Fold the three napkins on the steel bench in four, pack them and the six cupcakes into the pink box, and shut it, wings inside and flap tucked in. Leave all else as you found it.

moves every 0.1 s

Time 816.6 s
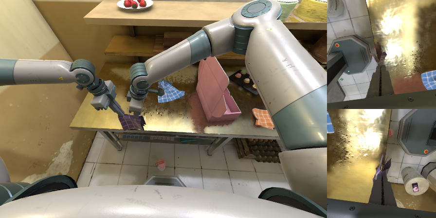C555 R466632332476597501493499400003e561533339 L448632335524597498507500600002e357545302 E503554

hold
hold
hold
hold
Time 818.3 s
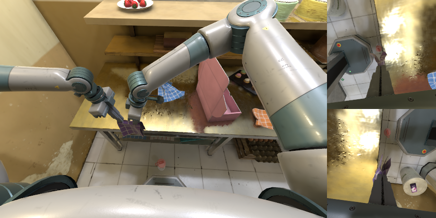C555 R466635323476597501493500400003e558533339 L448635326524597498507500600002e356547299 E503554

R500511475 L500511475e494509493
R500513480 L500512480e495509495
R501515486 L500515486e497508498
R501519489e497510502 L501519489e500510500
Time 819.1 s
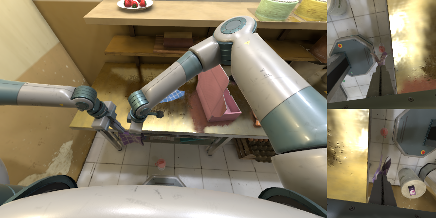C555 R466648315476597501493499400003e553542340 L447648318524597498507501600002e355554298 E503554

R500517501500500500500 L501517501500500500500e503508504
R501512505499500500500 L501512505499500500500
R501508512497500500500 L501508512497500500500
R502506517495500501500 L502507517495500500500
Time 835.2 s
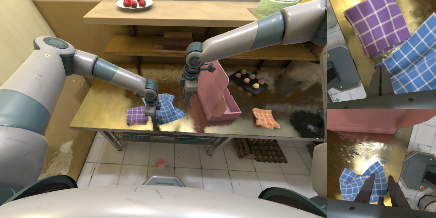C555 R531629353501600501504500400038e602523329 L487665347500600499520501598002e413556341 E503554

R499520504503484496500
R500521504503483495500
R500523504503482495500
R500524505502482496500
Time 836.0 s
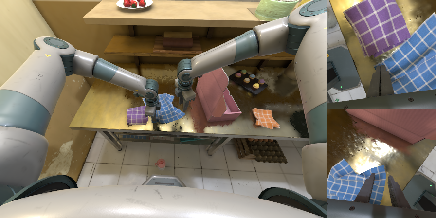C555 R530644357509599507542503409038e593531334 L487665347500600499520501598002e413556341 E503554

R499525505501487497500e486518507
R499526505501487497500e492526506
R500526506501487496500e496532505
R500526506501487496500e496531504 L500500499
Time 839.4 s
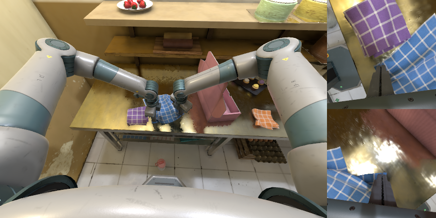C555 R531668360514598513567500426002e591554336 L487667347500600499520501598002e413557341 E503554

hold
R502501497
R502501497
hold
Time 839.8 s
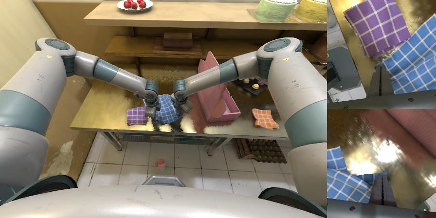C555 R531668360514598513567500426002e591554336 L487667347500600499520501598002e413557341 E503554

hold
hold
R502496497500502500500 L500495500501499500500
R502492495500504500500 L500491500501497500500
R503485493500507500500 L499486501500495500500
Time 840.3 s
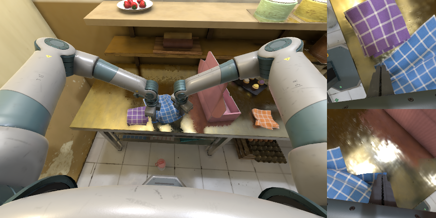C555 R532667359514598513566500424002e592553336 L486666347500600500519500598002e413556340 E503554

R503481491500509500500 L499483500500494500500e489510496
R504477491500510500500 L499480501500493500500e480529491
R504475491499511499500 L499478502500493500500e476545487
R503474493499512499500 L498477503500493500500e479546486
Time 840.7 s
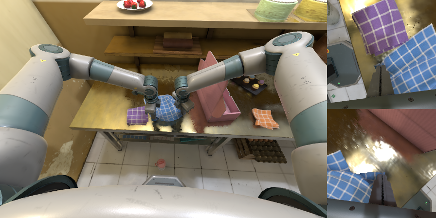C555 R533660357515598511557500418002e594549335 L486660348500600500511500599002e407562338 E503554

R503474495499512499500 L497476504500494500500e484539487
R504472497501513500500 L497475505501495500500e489529490
R505471499501514501500 L498473507502497500500e493519493
R506469501503516501500 L498470509503497500500e497515495
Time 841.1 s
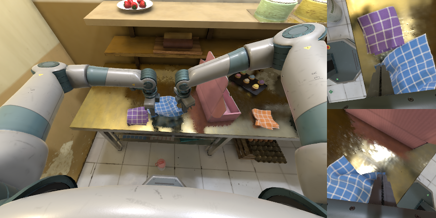C555 R534651356517598509544501410002e596543335 L485651349500600500505500600002e403573334 E503554

R506467504503517501500 L498467511504498500500e498515495
R505464506505519501500 L498465513505497500500e500513496
R505463507506519501500 L498464515506498500500e501508498
R505462508507519501500 L498464517507498500500e502503500
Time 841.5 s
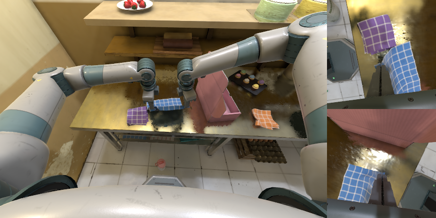C555 R536640358517598510524506403002e599536333 L485640354501600505502495600002e401577333 E503554

R505463509507518501500 L498463518508498500500e502496502
R505464511507516501500 L498464519508498500500e503490504
R504466512507514501500 L498466521508498500500
R504469512507511500500 L499469521508499500500
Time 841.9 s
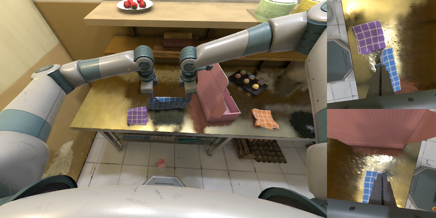C555 R538628361518597515505514401002e601529331 L484628361500599514500486599002e402574334 E503554

R503472513507508500500 L499472521508499500500
R503476515507505499500 L500475523508499500500
R502477519508502500500e499486497 L500477525507500500500
R502479523508501500500 L500479529508500500500
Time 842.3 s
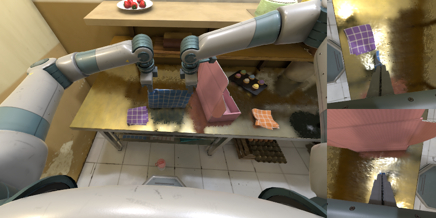C555 R538619367520596521497522403002e601524330 L484620369500597523499477597002e402569335 E503554

R502480528508500500500 L500480532508500500500
R503481533508500499500 L500481534509500500500
R502481536509500499500 L500481536509500500500
R502482538509500499500 L500481537509500500500
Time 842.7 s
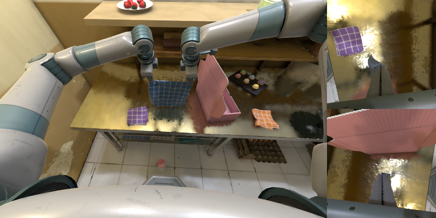C555 R539613377520593530497531405002e600521329 L484613380501595531499469595002e403565336 E503554

R502482539509500499500e495497501 L500483538509500500500
R503484539509500499500e493498502 L500484537509500500500
R503485537508500500500e493498502 L500485535508500500500
R502487534508500500500 L500486531508500500500
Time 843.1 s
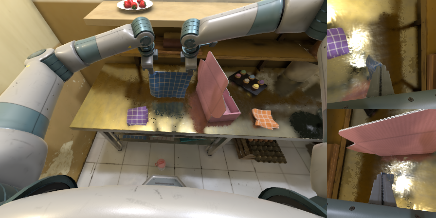C555 R539608391520590538497540408002e598519329 L484608393501592540499460592002e405562337 E503554

R502488530507500500500 L500489527507500500500
R502491524506500499500 L500491522506500500500
R502493518 L499493517
R502495510 L499495510
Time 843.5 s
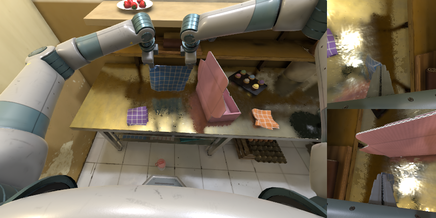C555 R539605400520587544497546411002e597519330 L484605401501589546499454589002e407561338 E503554

hold
R501499500501500500500 L499498500501499500500
hold
hold
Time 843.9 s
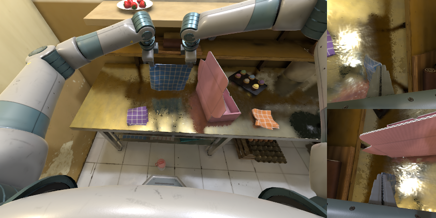C555 R540604401520587545497547412002e597519330 L484604403501588547499453588002e407561338 E503554

hold
hold
hold
hold
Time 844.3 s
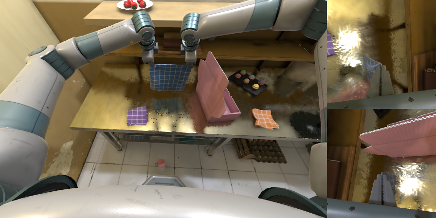C555 R540604401520587545497547412002e597519330 L484604403501588547499453588002e407561338 E503554

hold
hold
hold
hold
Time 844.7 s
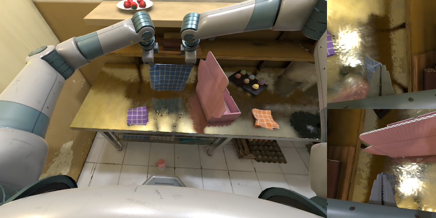C555 R540604401520587545497547412002e597519330 L484604403501588547499453588002e407561338 E503554

hold
hold
hold
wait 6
Re492491500
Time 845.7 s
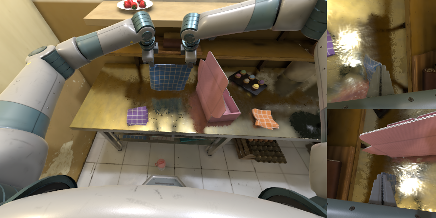C555 R540604401520587545497547412002e597519330 L484604403501588547499453588002e407561338 E503554

Re486479498
Re480470496
Re477468495
Re475469494
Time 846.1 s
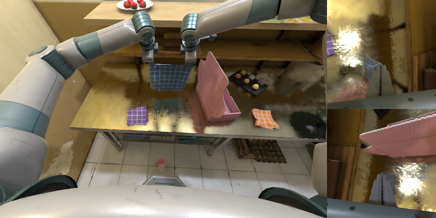C555 R539604401520587545498547412002e592511328 L484604403501588547499453588002e407561338 E503554

Re472469494
Re475475495
hold
hold
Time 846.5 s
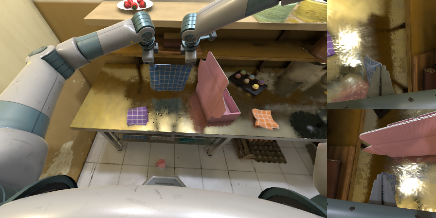C555 R540604401520587545497547412002e584501326 L484604403501588547499453588002e407561338 E503554

hold
hold
hold
R501503497e502511502 L499504498
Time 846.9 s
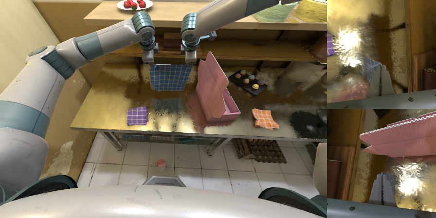C555 R539604401520587545497547412002e584501326 L484604403501588547499453588002e407561338 E503554

R502507496e505516504 L499507497
R503513496e508521506 L499512497
R503515496e508521507 L499514497
R503517496e510525509 L499517496
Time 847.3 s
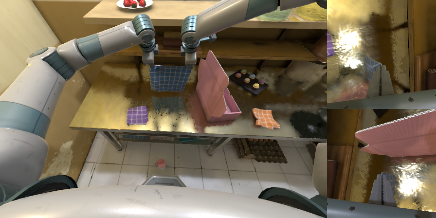C555 R540606401520587545497547412002e586504327 L485607402501588547499453588002e407562338 E503554

R503519494e512528509 L498519494
R502519492e514531509 L498519492
R502520488499500499500e514531508 L498520488499500501500
R502520483497500499500e511527507 L498520483497500501500
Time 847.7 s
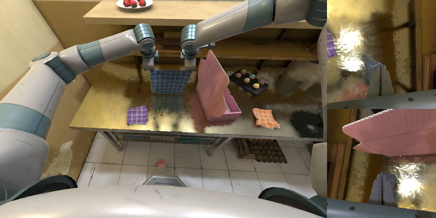C555 R540613398520587545498546411002e591512329 L485613400501589546499454589002e406566337 E503554

R501520479496500500500e507519505 L497520479496500501500
R501521476495500500500e503513504 L497520476495500500500
R501521475495500500500 L497521475495499500500
R501522474495500499500 L497522475495499501500
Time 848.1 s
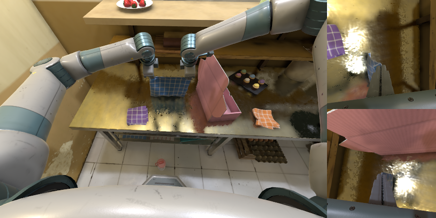C555 R540620391519589540498542409002e593517330 L484620393502591542499458591002e404570336 E503554

R501522475495501499500 L497523475495499501500
R501523475494501499500 L497523475494499501500
R501523475494501500500 L497523475494499500500
R501523474494500500500 L497523475494498500500
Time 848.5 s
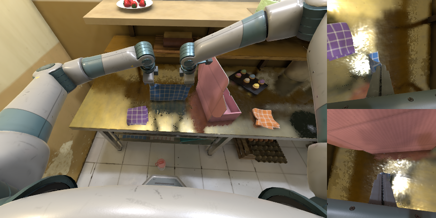C555 R540627383520592535497536407002e593520331 L484628385501593536498464593002e403574334 E503554

R501523474495500500500 L497523474494498500500
R501523474494500500500 L498523473494498501500
R501524473494500499500 L497523474494498501500
R501523474494500499500e502520504 L497523474494498500500
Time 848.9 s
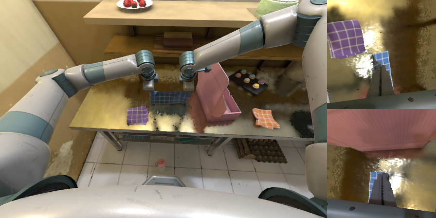C555 R539635376519594529497530405002e594525332 L484635377501595530496470595002e402579333 E503554

R501523473494500499500e507525503 L497523474494498500500
R501522474494500500500e506526503 L497523474494498500500
R501522474493500500500 L498522474494498501500
R502521474493500500500 L498521473493498501500e501519493
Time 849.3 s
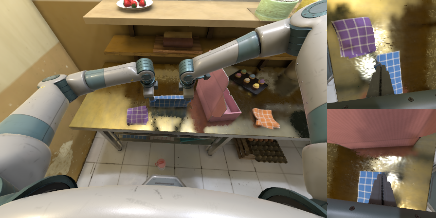C555 R539642368519596523498523403002e596532333 L483643369501597524494476597002e401584331 E503554

R502522472493500500500 L498521472493498501500e502524491
R501521471492500499500 L498521471492498501500e502528489
R501521470492500499500 L497521470492499501500e502529488
R500521469491500499500 L497521470491499501500e503530487
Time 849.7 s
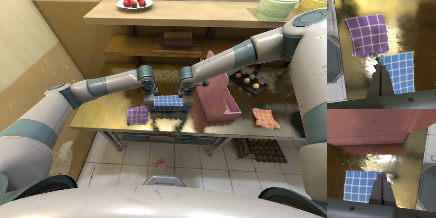C555 R539649359519597514498515401002e596536334 L483650360500599515493485599002e402592327 E503554

R500521469491500500500 L497521470491499501500e503530486
R501520470491500500500 L498520471491498500500e503527486
R501519471492500500500 L498519472492498501500e503524487
R501518474493500500500 L498518474493499501500e502521488
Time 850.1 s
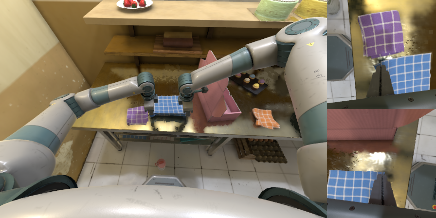C555 R539656350519598505498506400002e596541334 L483656351500600506491494599002e403601323 E503554

R501518477494500500500 L498517477494499501500e502518490
R501517482495500500500 L498516482495499501500e501514492
R501515486496500499500 L498515487
R501514490 L498514491498500500500
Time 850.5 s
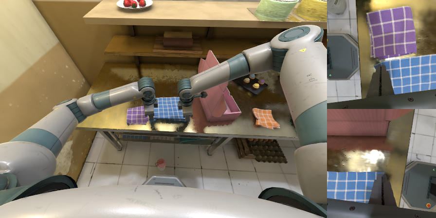C555 R539661344519598500498501400002e595546335 L483662346500600501490499600002e403606320 E503554

R501513494 L498513494
R501512496 L498512496
R501512496 L498512497
R502510497 L499510497
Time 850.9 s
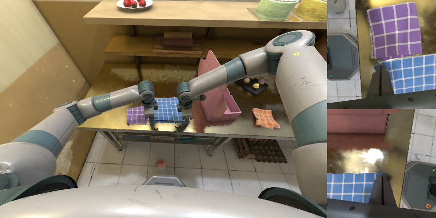C555 R539665343519598499498500400002e594549335 L483666345501600500491500600002e403608318 E503554

R502507497500500500500 L499508497
R502504498
hold
L498502498
hold
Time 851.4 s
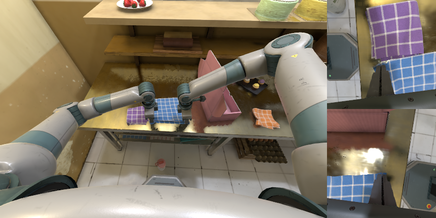C555 R539667344519598500498500400002e594550335 L483667345501600501491500600002e403609318 E503554

hold
R502501497499500499510 L498502497499500501510
R502501496499500499509 L498502496499500501509
R501501494 L499502495
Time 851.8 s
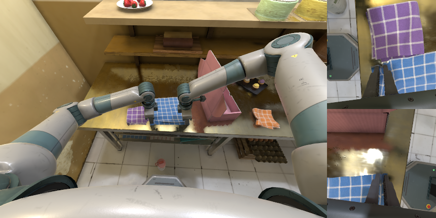C555 R539667343519598499497500400011e594550335 L483667345500600500491500600011e403609318 E503554

R500501494500500500505 L500502494500500501504
R500501494 L500502494
R501501494500500500510 L500501493500500500509
R501501494 L500501494
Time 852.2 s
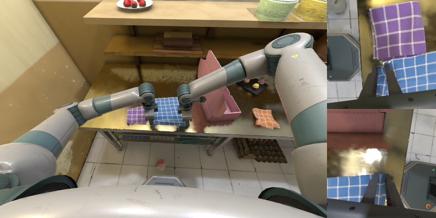C555 R539667342519598500498500400021e595550335 L483667343500600500491500600021e403609318 E503554

R501501494500500500505 L500501494500499500505e501506496
R500501494 L500501494e502507496
R500501493500500500506 L500502494499500500505e503508495
R500501493 L500501494e502506496
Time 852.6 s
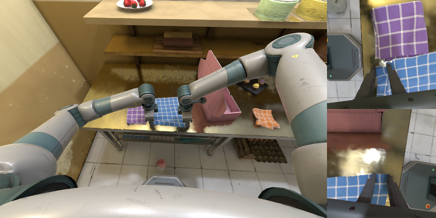C555 R539667341519598500497500400032e595550335 L483667342500600500490500600032e403611316 E503554

R500501494500500500505 L500501494499500500505e502506496
R500501494 L500501494e502506496
R501501494 L500501494e502506496
R501498495 L500499495e502504497
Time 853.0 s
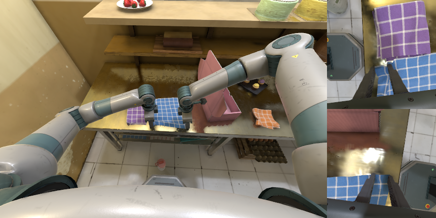C555 R539667339519598500497500400036e595551335 L483667341500600500490500600037e403613315 E503554

R500495496 L500496496e503503499
R499492497 L500493497e503502500
R498490498 L501490497500501500500e503501501
R496486498 L501486499500503500500e503498503
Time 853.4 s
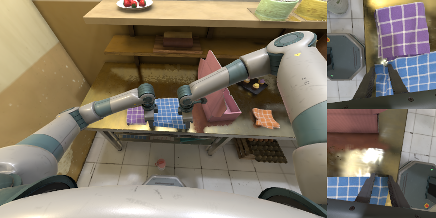C555 R539664338519598500497500400037e595549335 L483665340500600500491500600036e404614314 E503554

R494482499 L500482500500506500500e502493506
R491479499 L499479502500508500500
R490479499 L499478502500509500500
R490479499 L499478503500509500500
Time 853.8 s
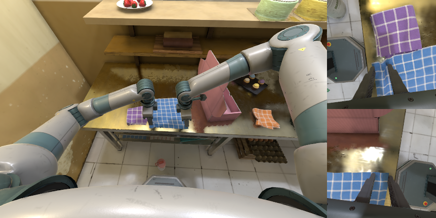C555 R536658339519598500497500400037e594545335 L483658341500600500500500600036e404611317 E503554

R491479499 L499479502500508500500
R494485499 L500485502500506500500
L500492500
hold
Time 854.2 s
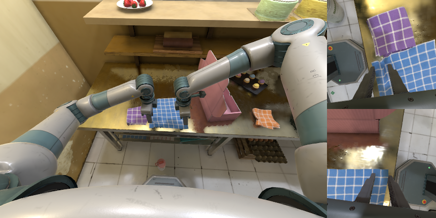C555 R534653338519598500497500400037e593542335 L482654342500600500506500600036e404608319 E503554

hold
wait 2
Re495496501
Re487485502
R499499499e479474503
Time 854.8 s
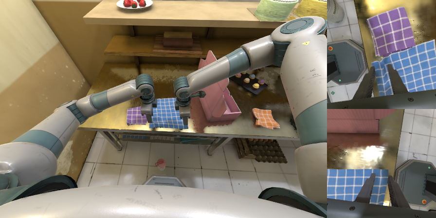C555 R534653338519598500497500400037e592540336 L482654342500600500506500600036e404608319 E503554

Re474466502
Re469466502
Re467465500
Re473474500
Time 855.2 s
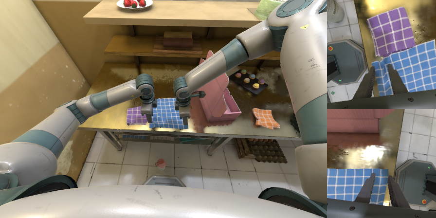C555 R534653338519598500497500400037e582528336 L482654342500600500506500600036e404608319 E503554

hold
R501499499
hold
hold
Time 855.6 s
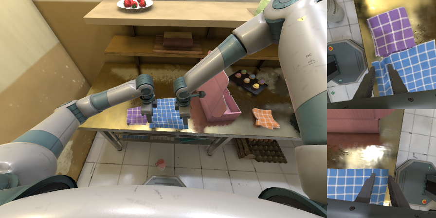C555 R534654339519598500497500400037e578524336 L482654342500600500506500600036e404608319 E503554

hold
R500499499
R500499499500501500500 L500499500
R499499498501504500500 L500498506500504500500
R498499498503507501503e508507500 L499497513500508500503
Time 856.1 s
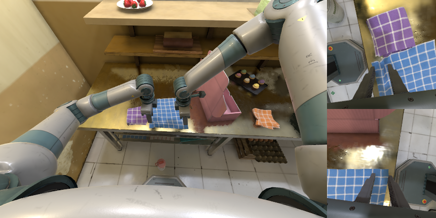C555 R534654339519598499496500400037e578524336 L482654342500600500507500600036e404608319 E503554

R497499497505510502500e514513500 L499496520500512500500
R496499497506513503500e521520500 L498495525500515500500
R496498496506515503500e522522500 L498494530501518500500
R495498496507517503500e522525500 L498494534501520500500e500474515
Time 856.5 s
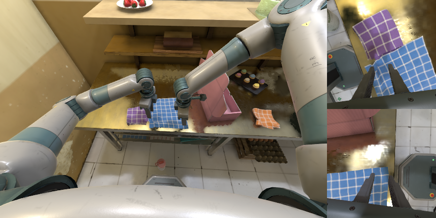C555 R532653338516599503482506402040e584529336 L482652350500600499523501597039e404603322 E503554

R495499496508518503500e520527500 L498494535501521500500
R494499496508519503503e517527500 L497494535500522500503
R493499497508520504500e514522499 L497494534500522500500
R493498497507520504500e507514500 L498495532500522500500
